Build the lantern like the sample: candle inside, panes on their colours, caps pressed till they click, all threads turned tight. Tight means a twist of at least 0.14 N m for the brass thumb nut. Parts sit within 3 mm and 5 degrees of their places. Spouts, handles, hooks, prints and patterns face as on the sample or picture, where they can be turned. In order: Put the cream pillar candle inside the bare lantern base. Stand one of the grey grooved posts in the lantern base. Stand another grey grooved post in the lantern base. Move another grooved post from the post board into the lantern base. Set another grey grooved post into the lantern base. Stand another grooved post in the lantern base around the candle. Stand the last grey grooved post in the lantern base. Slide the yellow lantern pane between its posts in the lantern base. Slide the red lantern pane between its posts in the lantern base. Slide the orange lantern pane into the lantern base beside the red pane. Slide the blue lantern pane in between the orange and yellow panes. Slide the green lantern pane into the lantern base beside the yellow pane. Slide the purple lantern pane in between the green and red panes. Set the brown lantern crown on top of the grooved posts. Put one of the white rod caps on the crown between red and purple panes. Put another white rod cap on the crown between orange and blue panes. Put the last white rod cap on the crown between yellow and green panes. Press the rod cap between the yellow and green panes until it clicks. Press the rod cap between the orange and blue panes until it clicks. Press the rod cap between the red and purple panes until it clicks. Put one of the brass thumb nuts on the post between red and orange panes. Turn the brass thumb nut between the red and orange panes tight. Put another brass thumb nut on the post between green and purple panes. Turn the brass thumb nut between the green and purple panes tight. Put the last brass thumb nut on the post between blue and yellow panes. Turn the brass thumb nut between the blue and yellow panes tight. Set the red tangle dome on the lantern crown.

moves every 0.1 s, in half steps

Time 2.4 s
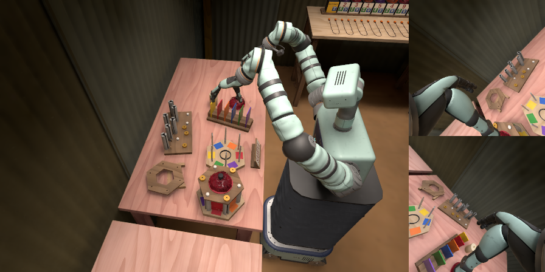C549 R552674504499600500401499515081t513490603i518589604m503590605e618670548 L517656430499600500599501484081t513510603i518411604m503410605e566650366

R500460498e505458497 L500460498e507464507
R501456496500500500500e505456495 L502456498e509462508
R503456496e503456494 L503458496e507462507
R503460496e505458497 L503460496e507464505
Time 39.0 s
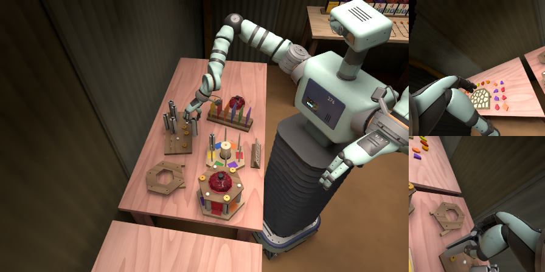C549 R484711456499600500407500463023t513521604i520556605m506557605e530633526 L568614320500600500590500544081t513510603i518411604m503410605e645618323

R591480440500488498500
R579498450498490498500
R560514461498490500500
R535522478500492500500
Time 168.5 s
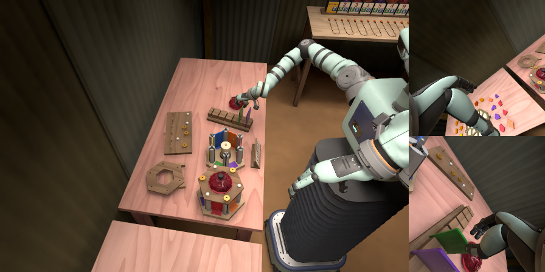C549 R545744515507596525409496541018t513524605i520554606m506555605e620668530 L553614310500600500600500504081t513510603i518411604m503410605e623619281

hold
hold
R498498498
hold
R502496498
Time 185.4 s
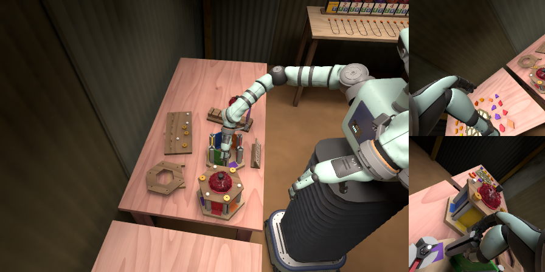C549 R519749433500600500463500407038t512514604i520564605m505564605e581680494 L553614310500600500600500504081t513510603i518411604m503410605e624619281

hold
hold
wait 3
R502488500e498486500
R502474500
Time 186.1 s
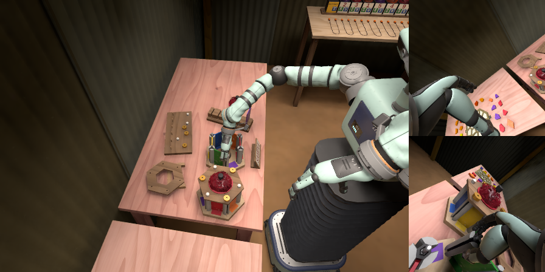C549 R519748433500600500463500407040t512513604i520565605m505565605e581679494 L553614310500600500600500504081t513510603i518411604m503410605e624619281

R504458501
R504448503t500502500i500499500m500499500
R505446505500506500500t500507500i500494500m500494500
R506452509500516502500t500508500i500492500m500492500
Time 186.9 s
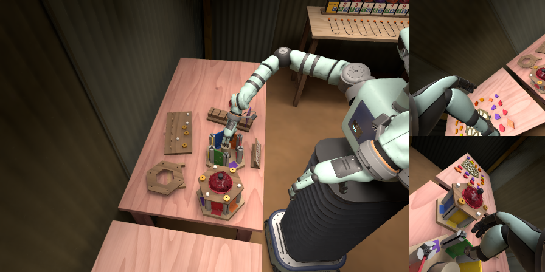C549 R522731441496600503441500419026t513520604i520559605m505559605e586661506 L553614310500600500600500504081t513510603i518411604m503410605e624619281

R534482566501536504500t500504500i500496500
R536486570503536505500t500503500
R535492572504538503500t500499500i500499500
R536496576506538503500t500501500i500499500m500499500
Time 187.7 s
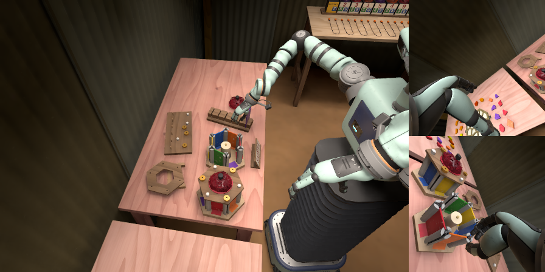C549 R536728471493599511409498459015t513526604i519553605m506553605e609654525 L553614310500600500600500504081t513510603i518411604m503410605e624619281

R535502574506536501500
R535504572506536501500
R534508568506536501500
R532510565506536501500
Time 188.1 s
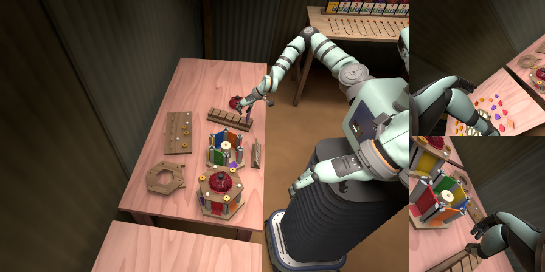C549 R545730489496598517401497489018t512524604i520555605m505555605e619652529 L553614310500600500600500504081t513510603i518411604m503410605e624619281

R530512565506536501500
R529514562506538499500
R528520556508538500500
R527526552508536500500e496504499
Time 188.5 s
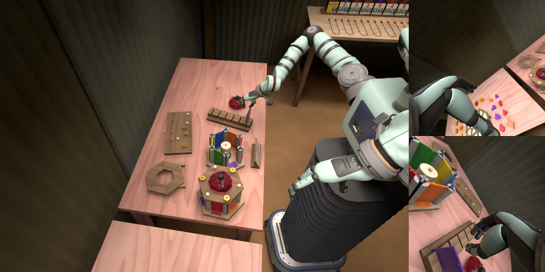C549 R551734503501598522402497518018t512524604i520555605m505555605e623652530 L553614310500600500600500504081t513510603i518411604m503410605e624619281

R520532543506534499500
R514538531506532499500
R511538516504524499500
R505528507502512498500
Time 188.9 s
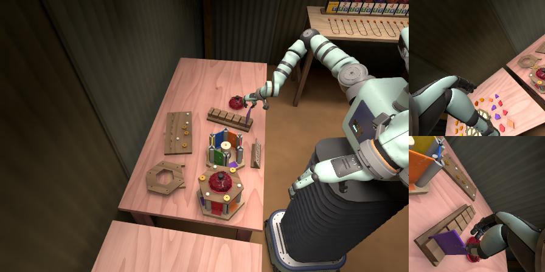C549 R555742510507597524408497539018t512524604i520555605m505555605e619656530 L553614310500600500600500504081t513510603i518411604m503410605e624619281

R504514501502506500500
R502504498
hold
hold
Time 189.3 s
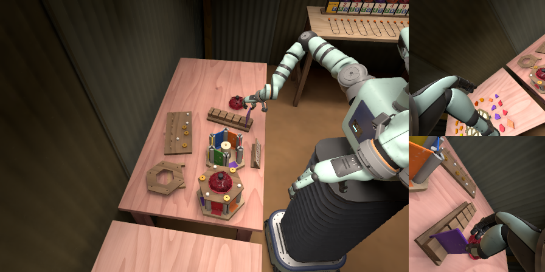C549 R555744511508597525409496542018t512524604i520555605m505555605e618658529 L553614310500600500600500504081t513510603i518411604m503410605e624619281

hold
hold
hold
R500496498
hold
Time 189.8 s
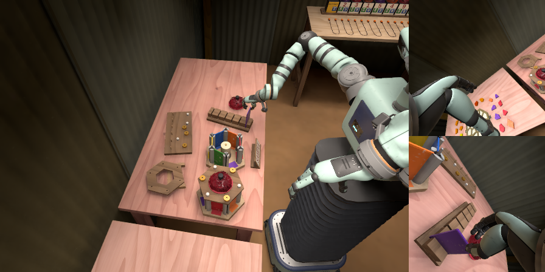C549 R555744510508597525409496542018t512524604i520555605m505555605e618658529 L553614310500600500600500504081t513510603i518411604m503410605e624619281

hold
R502506500500498500500
R502514498
R502520498
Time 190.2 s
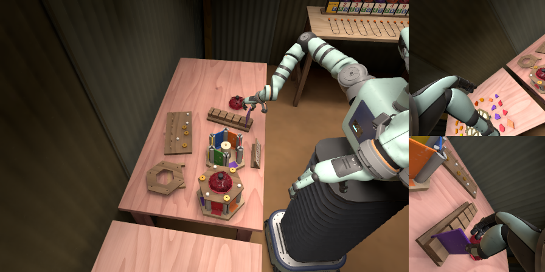C549 R554747510507597525409496541018t512524604i520555605m505555605e617659529 L553614310500600500600500504081t513510603i518411604m503410605e624619281

R502524500t500503500i500498500m500498500
R502522500t500505500i500496500m500495500
R502518498t500505500i500496500
R502510498500498500500t500505500i500496500m500495500
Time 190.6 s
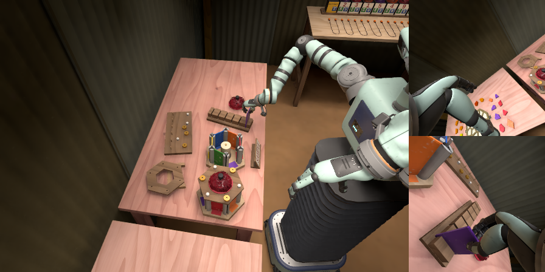C549 R554752510507596525409496541010t513529605i520551605m505551605e616662528 L553614310500600500600500504081t513510603i518411604m503410605e624619281

Rt500505500i500496500m500495500
Rt500505500i500496500m500495500
Rt500505500i500495500m500495500
R502496500t500500499i500495500m501500500
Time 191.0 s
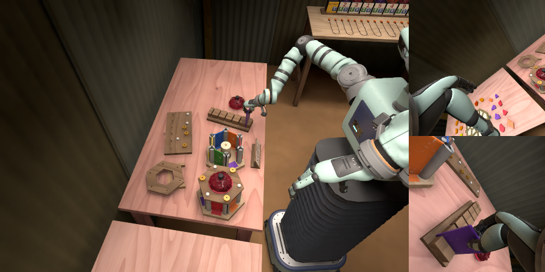C549 R555752510507596525408497540003t513532605i520548605m505547606e616662528 L553614310500600500600500504081t513510603i518411604m503410605e624619281

Rt500500499i500495500m500500499
Rt501507498i499499499m500497498
Rt501513496i499498498m499495498
R502494500t502516495i499497498m499493498
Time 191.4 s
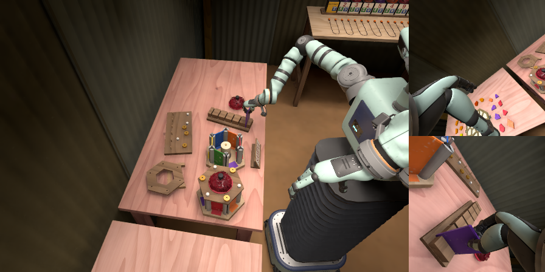C549 R554752510507596525408497540001t513533604i520547605m505546605e616662528 L553614310500600500600500504081t513510603i518411604m503410605e624619281

R502484498t501514495i499495498
R502472498i499494498m500493497
R502450498500502500500
R501430494m500493496
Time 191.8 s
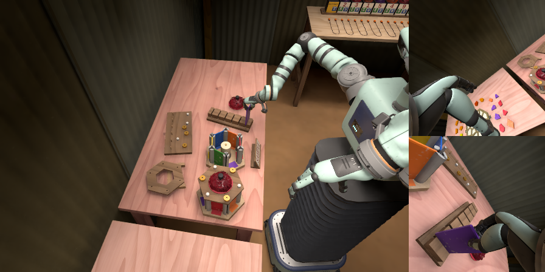C549 R554744510507597525409496541000t513534604i520547605m506546606e618659529 L553614311500600500600500504081t513510603i518411604m503410605e624619281

R494416480500504500500
R487414463500508500500
R481422441500510500500
R475432426500510500500e450490476
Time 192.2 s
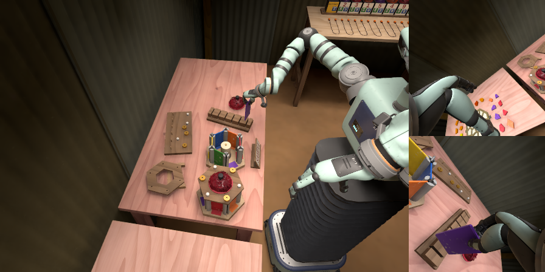C549 R552729503508597524411496545000t513534604i520546605m506546605e617653528 L553614311500600500600500504081t513510603i518411604m503410605e624619281

R471444417500512500500e431494465
R468452412500514500500
R468456410502514500500
R469460409502514500500
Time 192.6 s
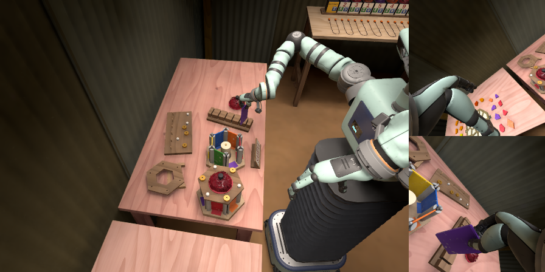C549 R544718484511596524416496554000t513534604i520546605m506546605e601652519 L553614310500600500600500504081t513510603i518411604m503410605e623619282

R469464409500516500500
R470468409500518500500
R469470409500520500500
R467472406500522502500
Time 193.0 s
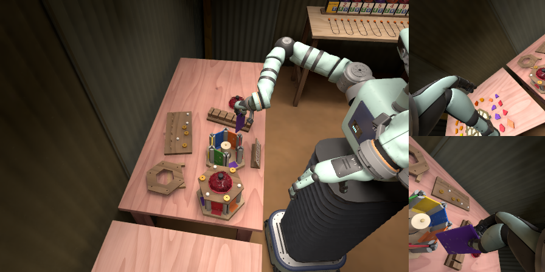C549 R536711461515596522425496567000t513534604i520546605m506546605e584649502 L553614310500600500600500504081t513510603i518411604m503410605e624619282

R467480406500526502500
R469488409502528502500
R473504417502530502500
R478520433500532500500e473500395
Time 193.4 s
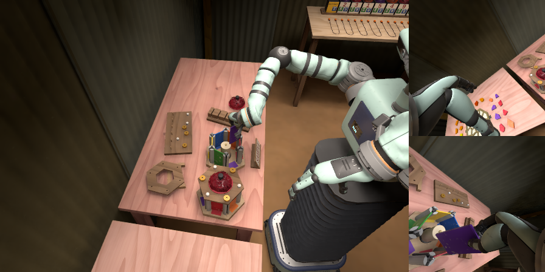C549 R529711442519596520442494581000t513534604i520546605m506546605e573645477 L553614310500600500600500504081t513510603i518411604m503410605e624619282

R485532459500526502500
R493534482500516502500
R500534498500508502500
R503524505
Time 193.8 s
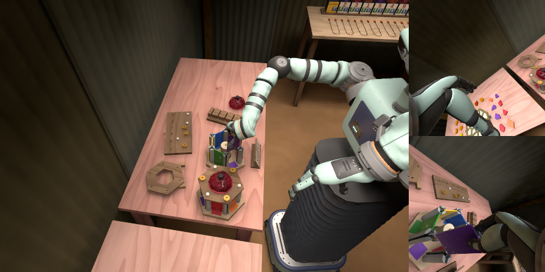C549 R527718437520596518452494587000t513534604i520546605m506546605e570649466 L553614310500600500600500504081t513510603i518411604m503410605e624619281

R503512505t501512496m499492496
hold
hold
hold
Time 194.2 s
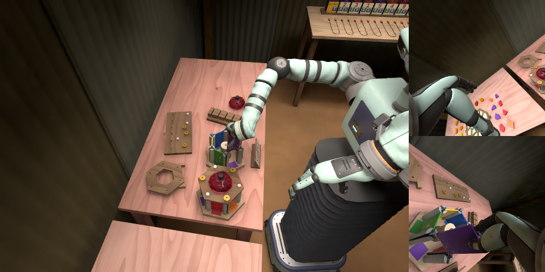C549 R527720437520596518452494587000t513533605i520546605m506546605e570650465 L553614310500600500600500504081t513510603i518411604m503410605e624619281

hold
hold
R503496505
R503496507
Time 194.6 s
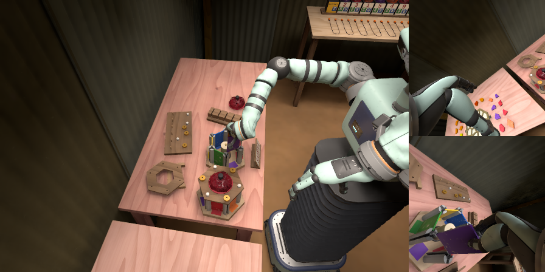C549 R527719437520596518452494587000t513533605i520546605m506546605e570650466 L553614310500600500600500504081t513510603i518411604m503410605e624619281

R503498505
R504498503
hold
hold
R502500502498500498500
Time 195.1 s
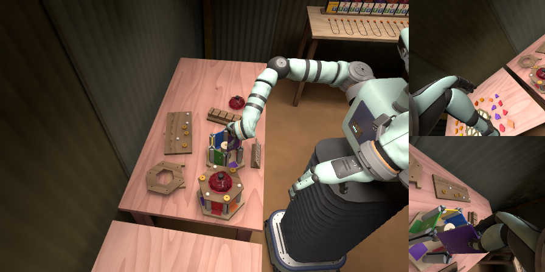C549 R527720438520596518452494587000t513533605i520546605m506546605e570650466 L553614310500600500600500504081t513510603i518411604m503410605e624619281

R504504501499498496500
R504504501499496496500
R502502502
R502502502
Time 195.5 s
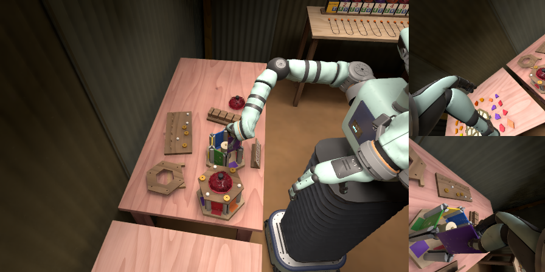C549 R527721437522596518450496587000t513533605i520546605m506546605e570651466 L553614310500600500600500504081t513510603i518411604m503410605e624619281

R504504501
R504506503
R504508503
R502508502
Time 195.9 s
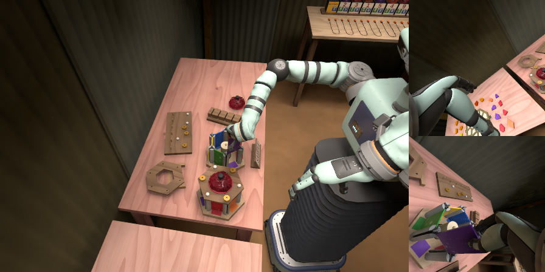C549 R528723437522596518450496587000t513533605i520546605m506546605e570652466 L553614310500600500600500504081t513510603i518411604m503410605e624619281

R502506502
R504504503
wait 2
R502496502
hold
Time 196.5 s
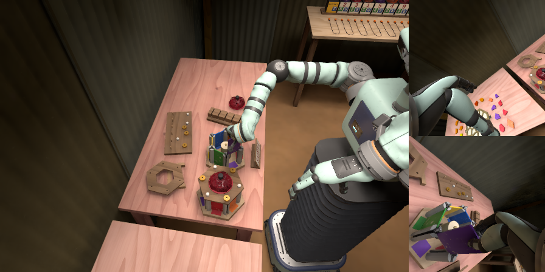C549 R528724437522596518450496587000t513533605i520546605m506546605e570653466 L553614310500600500600500504081t513510603i518411604m503410605e624619281

R502502502
R502514502
R504532503
R504550501
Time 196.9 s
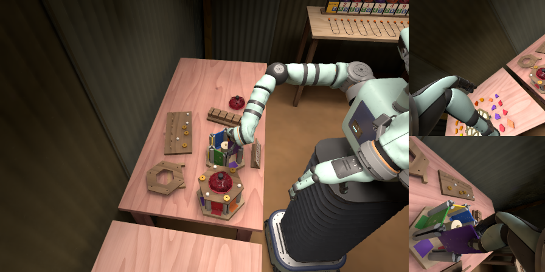C549 R528730437522596518450496587000t513533605i520546605m506546605e570656465 L553614310500600500600500504081t513510603i518411604m503410605e624619281

R502566500
R502580502
R504574503
R504556503
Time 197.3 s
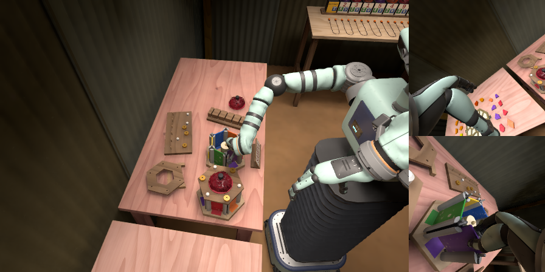C549 R528746437523596518450496587000t513533605i520546605m506546605e570668462 L553614310500600500600500504081t513510603i518411604m503410605e624619281

R502536502
R504522503
R504510501
hold
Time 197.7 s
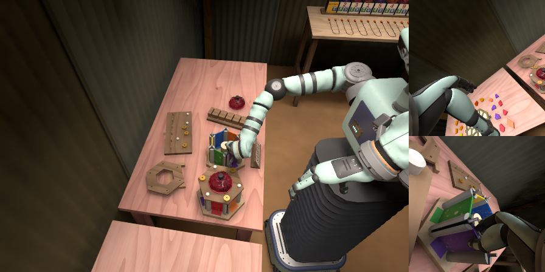C549 R528751437522596518450496587000t513533605i520546605m506545605e570672460 L553614310500600500600500504081t513510603i518411604m503410605e624619281

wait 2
Rt501509497i499496499m499494497
Rt500503499i500499499m500498499
Rt500499500i500501500m500501500
Rt500499500i500502500
Rt500498500i500502500m500502500
R502498502t500498500i500503500m500503500
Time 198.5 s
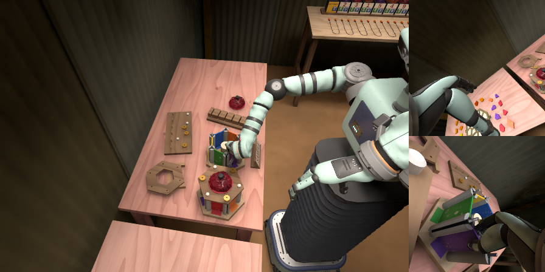C549 R528751437522596518450496587004t513531605i520548605m506547605e570673460 L553614310500600500600500504081t513510603i518411604m503410605e624619281

Rt500494500i500505500m500506500
Rt500493500i500506500m500507500
hold
hold
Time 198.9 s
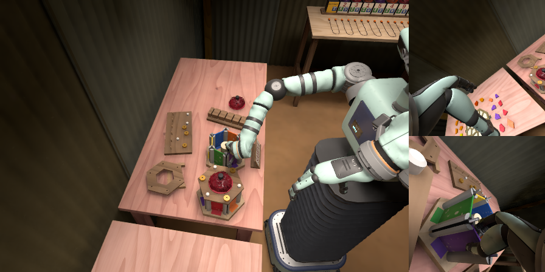C549 R528751437522596518450496587016t513525605i520554605m506554605e570673460 L553614310500600500600500504081t513510603i518411604m503410605e624619281

hold
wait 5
R504496503
R504484503
R502468502
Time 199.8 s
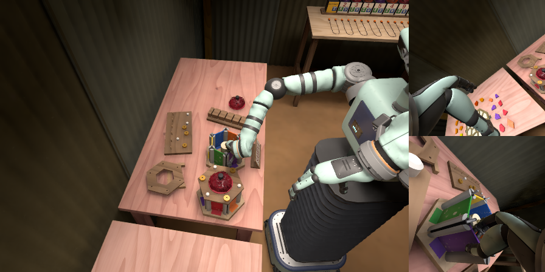C549 R528750437522596518450496587018t513524605i520555605m506555605e570672461 L553614310500600500600500504081t513510603i518411604m503410605e624619281

R502442502
R502420502e496452520
R502410502
R504412503
